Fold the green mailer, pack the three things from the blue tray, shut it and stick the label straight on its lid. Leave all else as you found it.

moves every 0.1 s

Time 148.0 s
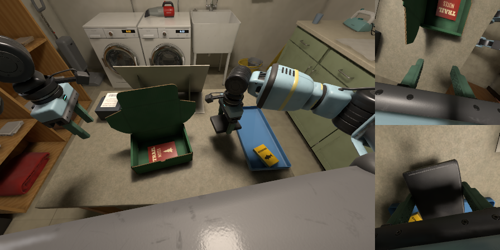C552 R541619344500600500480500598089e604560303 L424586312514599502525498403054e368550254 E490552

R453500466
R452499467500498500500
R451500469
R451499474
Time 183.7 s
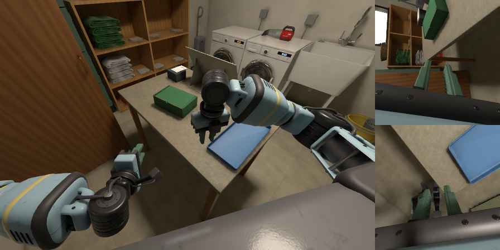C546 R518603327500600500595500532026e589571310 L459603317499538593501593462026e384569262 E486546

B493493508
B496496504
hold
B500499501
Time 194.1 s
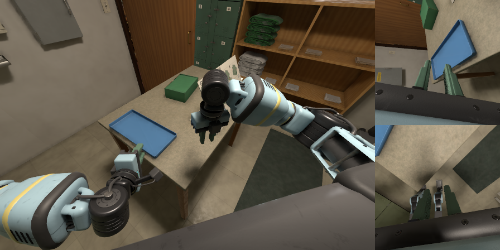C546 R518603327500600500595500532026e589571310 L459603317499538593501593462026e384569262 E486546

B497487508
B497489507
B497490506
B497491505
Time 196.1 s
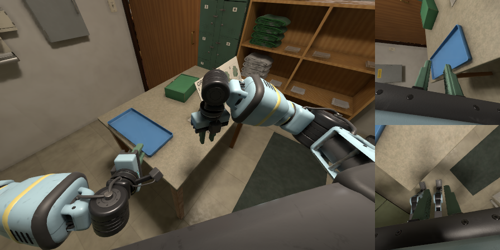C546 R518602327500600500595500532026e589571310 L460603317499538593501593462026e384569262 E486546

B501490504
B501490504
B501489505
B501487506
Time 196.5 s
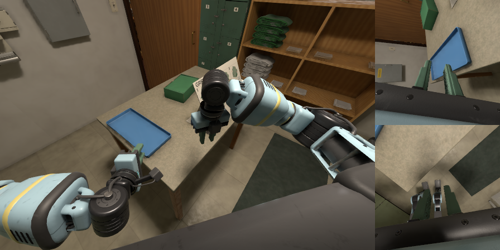C546 R518603327500600500595500532026e589571310 L460603317499538593501593462026e384569262 E486546

B501486506
B501485506
B502484506
B502483507
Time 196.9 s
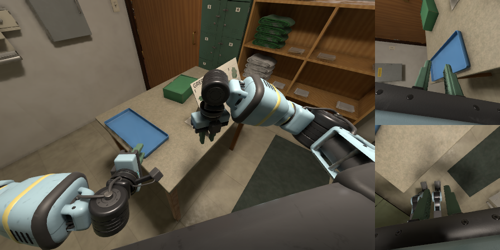C546 R518602327500600500595500532026e589571310 L460603317499538593501593462026e384569262 E486546

B502483507
B502482507
B502480508
B502479509
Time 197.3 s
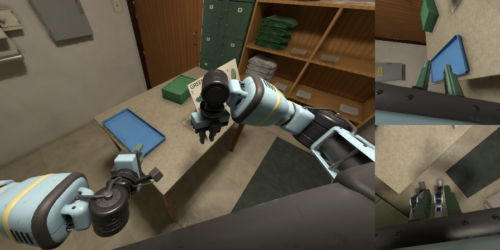C546 R518603327500600500595500532026e590571311 L460603317499538593501593462026e385569262 E486546

B502479509
B502478509
B502477509
B502476510
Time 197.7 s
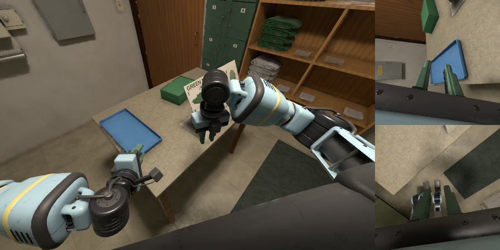C546 R518602327500600500595500532026e589571310 L460603317499538593501593462026e384569262 E486546

B503475510
B503474510
B503473511
B503473511
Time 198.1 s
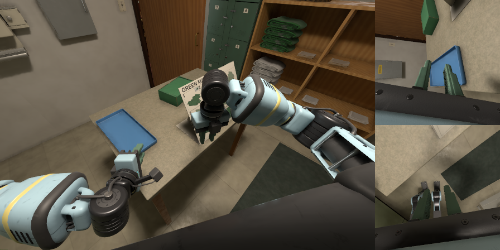C546 R518603327500600500595500532026e589571310 L460603317499538593501593462026e384569262 E486546

B503472512
B503471512
B503470512
B503470512
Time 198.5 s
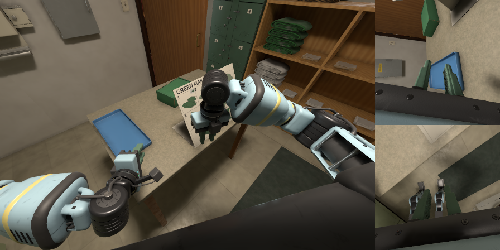C546 R518603327500600500595500532026e589571310 L460603317499538593501593462026e384569262 E486546

L500500500 B503469512
B503469513
B503468513
B504467514
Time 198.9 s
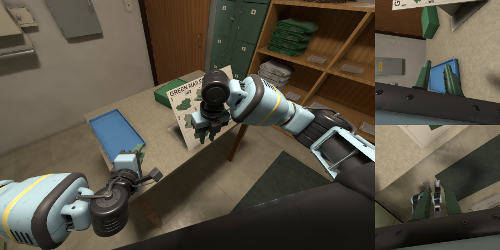C546 R518603327500600500595500532026e590571311 L459603317499538593501593462026e385569262 E486546

B504466514
B504466514
B503465514
B503464515
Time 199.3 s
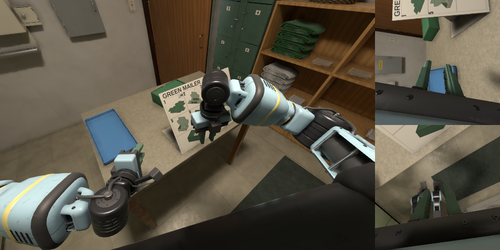C546 R518603327500600500595500532026e589571310 L460603317499538593501593462026e384569262 E486546

B504464515
B504464514
B504463515
B504462515
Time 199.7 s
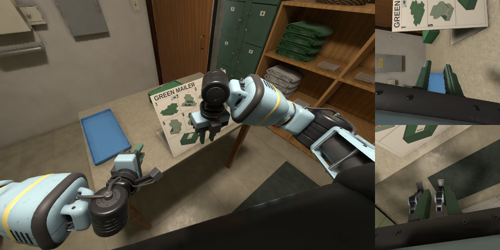C546 R518603327500600500595500532026e589571310 L460603317499538593501593462026e384569262 E486546

B504462516
B504462516
B504461516
B504461516
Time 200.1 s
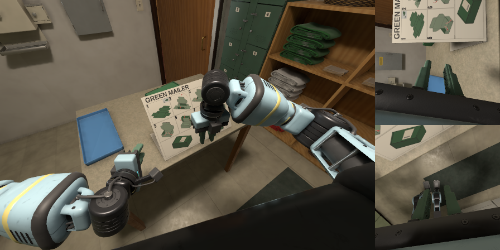C546 R518603327500600500595500532026e589571310 L460603317499538593501593462026e384569262 E486546

B505460516
B505460516
B504460516
B504460517
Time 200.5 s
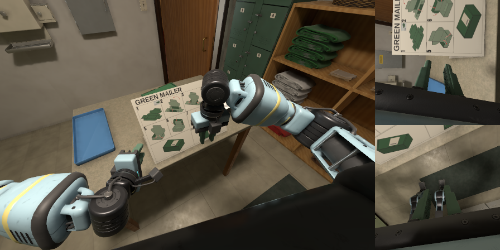C546 R518603327500600500595500532026e589571310 L460603317499538593501593462026e384569262 E486546

B504460517
B504459516
B505459516
B505459517
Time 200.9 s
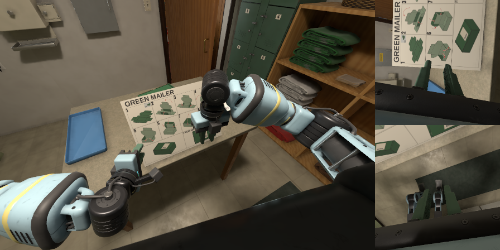C546 R518603327500600500595500532026e589571310 L459603317499538593501593462026e384569262 E486546

B505459517
B504459517
B504458517
B504458517
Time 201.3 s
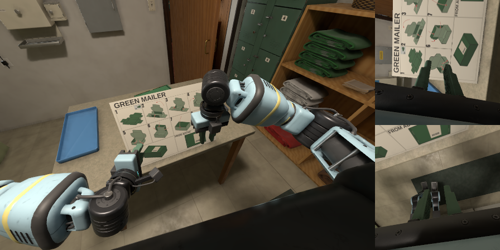C546 R518603327500600500595500532026e591571311 L460603317499538593501593462026e386569262 E486546

B505458517
B505458517
B505459517
B504459517
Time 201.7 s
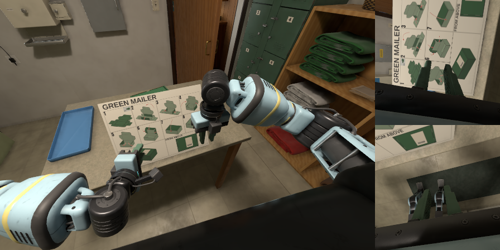C546 R518603327500600500595500532026e589571310 L460603317499538593501593462026e384569262 E486546

B504459517
B504458517
B505459517
B505459517
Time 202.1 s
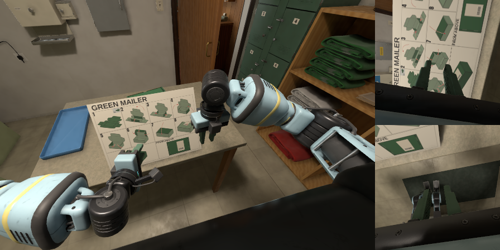C546 R518603327500600500595500532026e589571310 L459603317499538593501593462026e384569262 E486546

B504459516
B504459516
B504459517
B505460517
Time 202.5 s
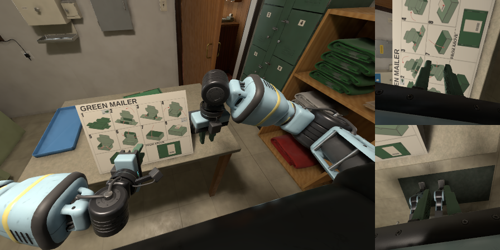C546 R518602327500600500595500532026e589571310 L459603317499538593501593462026e384569262 E486546

B505460516
B504460516
B504461516
B504461516
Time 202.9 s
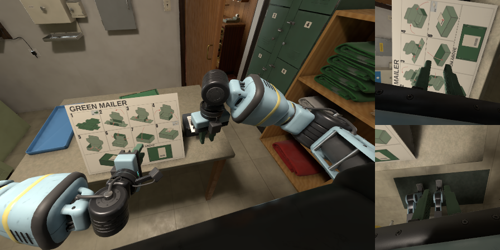C546 R518603327500600500595500532026e589571310 L459603317499538593501593462026e384569262 E486546

B504462516
B504462516
B504462515
B504463515
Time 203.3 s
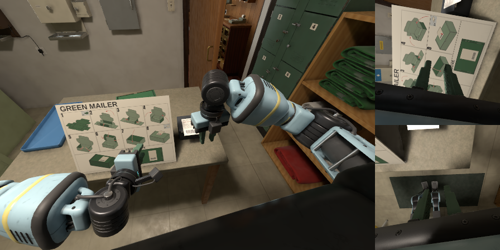C546 R518603327500600500595500532026e591571311 L460603317499538593501593462026e386569262 E486546

B504463515
B504464515
B504464514
B504465514
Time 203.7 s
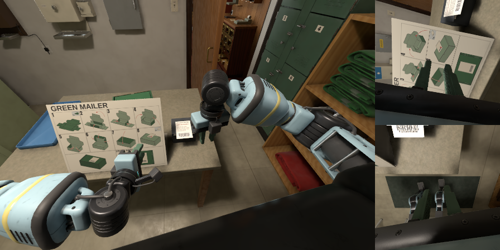C546 R518603327500600500595500532026e589571310 L460603317499538593501593462026e384569262 E486546

B504466514
B503466514
B503466514
B503467514
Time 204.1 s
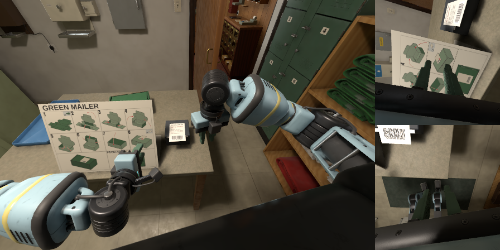C546 R518603327500600500595500532026e589571310 L460603317499538593501593462026e384569262 E486546

B504468513
B504468513
B503469512
B503470512
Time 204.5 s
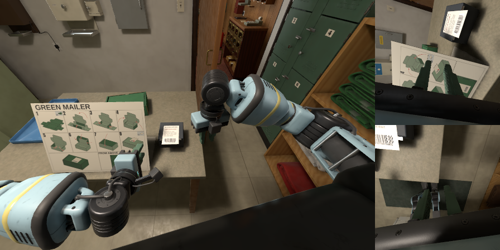C546 R518603327500600500595500532026e589571310 L460603317499538593501593462026e384569262 E486546

B503471512
B503472512
B503472512
B503473511
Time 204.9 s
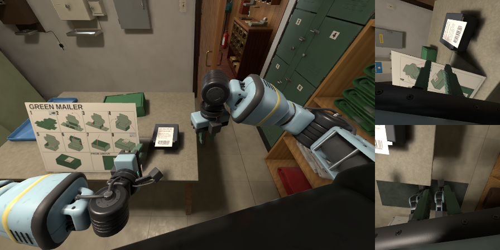C546 R518603327500600500595500532026e589571310 L460603317499538593501593462026e384569262 E486546

B503474510
B502475510
B502475510
B502476510
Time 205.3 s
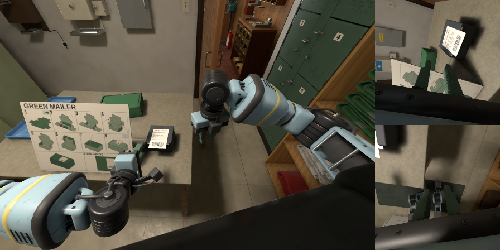C546 R518603327500600500595500532026e589571310 L460603317499538593501593462026e384569262 E486546

B503477509
B503478509
B502479509
B502480508
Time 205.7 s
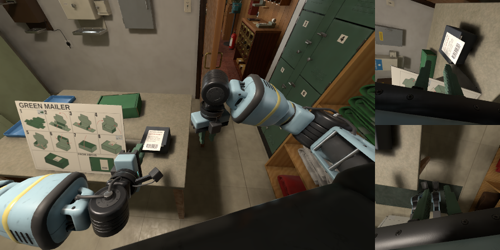C546 R518603327500600500595500532026e589571310 L460603317499538593501593462026e384569262 E486546

B502481508
B502482507
B501483507
B501484507
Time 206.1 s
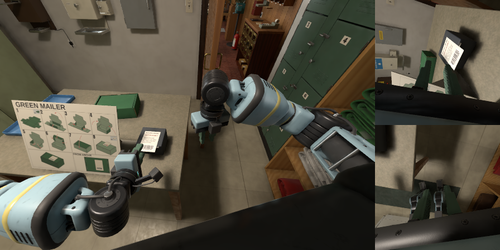C546 R518603327500600500595500532026e589571310 L459603317499538593501593462026e384569262 E486546

B501485506
B502486506
B502487505
B501488505
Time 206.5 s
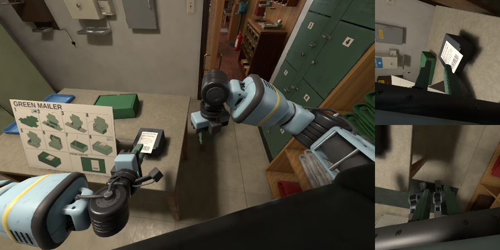C546 R518603327500600500595500532026e589571310 L459603317499538593501593462026e384569262 E486546

B501488505
B501489504
B501491504
B501492503
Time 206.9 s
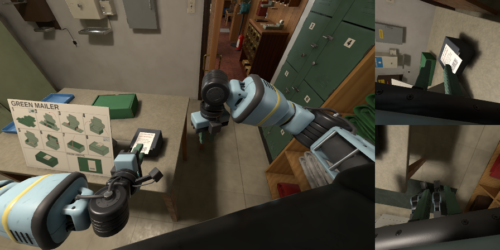C546 R518603327500600500595500532026e589571310 L459603317499538593501593462026e384569262 E486546

B501493503
B500494502
B500495502
B500496502
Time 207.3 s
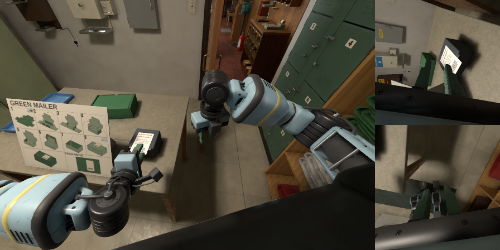C546 R518603327500600500595500532026e589571310 L459603317499538593501593462026e384569262 E486546

B500497502
hold
B501499500
B501499501
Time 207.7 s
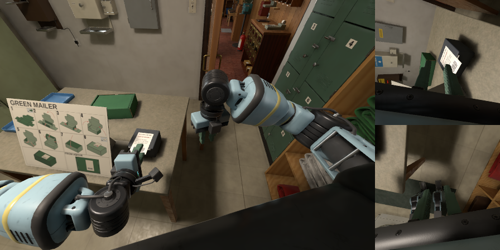C546 R518603327500600500595500532026e589571310 L459603317499538593501593462026e384569262 E486546

B501497503
B501495506
B501492509
B502490512
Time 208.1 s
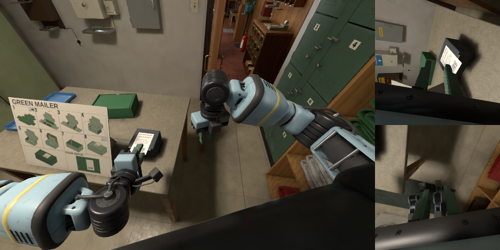C546 R518603327500600500595500532026e589571310 L460603317499538593501593462026e384569262 E486546

B503487515
B504485518
B504483520
B504482523
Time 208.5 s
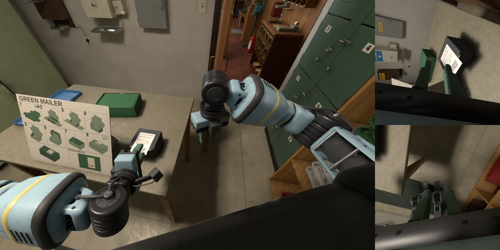C546 R518603327500600500595500532026e589571310 L460603317499538593501593462026e384569262 E486546

B505479526
B506477528
B506475530
B506474532
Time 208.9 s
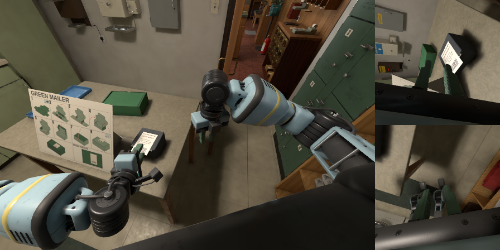C546 R518603327500600500595500532026e589571310 L460603317499538593501593462026e384569262 E486546

B507472534
B508470536
B508468539
B508467540
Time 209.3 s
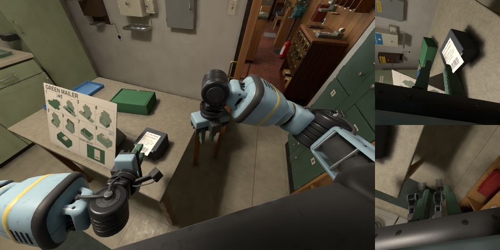C546 R518603327500600500595500532026e589571310 L460603317499538593501593462026e384569262 E486546

B509466541
B509465543
B509464544
B510463545
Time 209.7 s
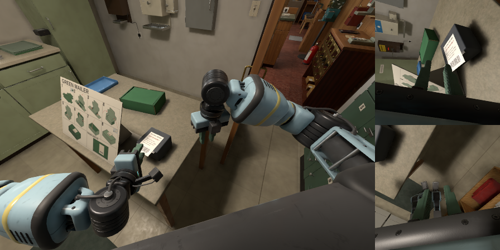C546 R518603327500600500595500532026e589571310 L460603317499538593501593462026e384569262 E486546

B510462546
B510461547
B510461548
B511461548
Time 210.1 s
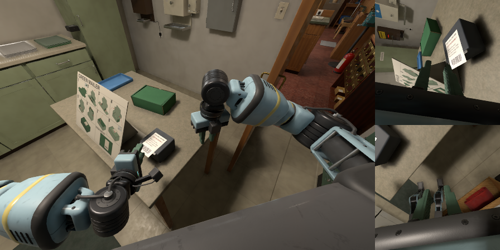C546 R518603327500600500595500532026e589571310 L459603317499538593501593462026e384569262 E486546

B511460548
B511460548
B510460549
B510461548
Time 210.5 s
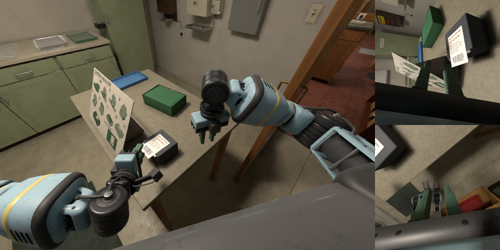C546 R518603327500600500595500532026e589571310 L459603317499538593501593462026e384569262 E486546

B510461548
B510462547
B510462546
B510463545
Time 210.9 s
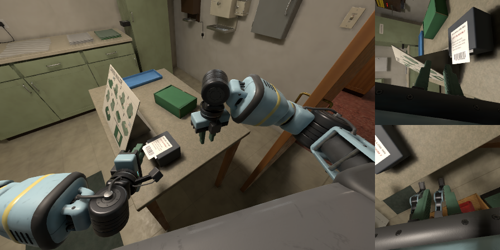C546 R518603327500600500595500532026e589571310 L459603317499538593501593462026e384569262 E486546

B510463544
B509465543
B509466542
B508467541
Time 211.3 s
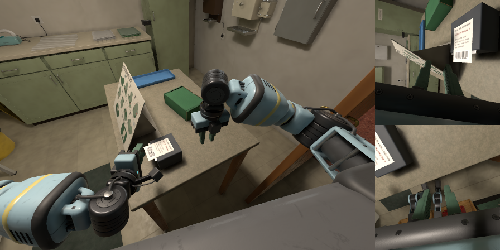C546 R518603327500600500595500532026e589571310 L459603317499538593501593462026e384569262 E486546

B508468538
B507470536
B507472534
B507473533
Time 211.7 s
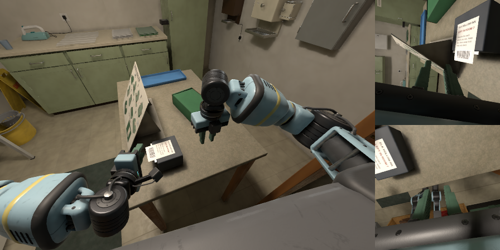C546 R518603327500600500595500532026e589571310 L459603317499538593501593462026e384569262 E486546

B506475530
B506477528
B505479525
B505481524
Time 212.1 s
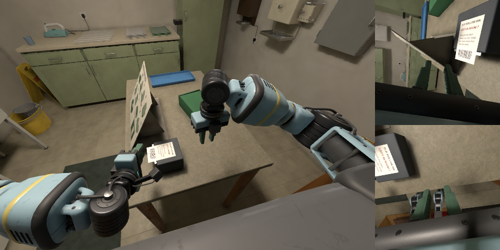C546 R518603327500600500595500532026e589571310 L459603317499538593501593462026e384569262 E486546

B504483521
B503485518
B503487515
B502490512
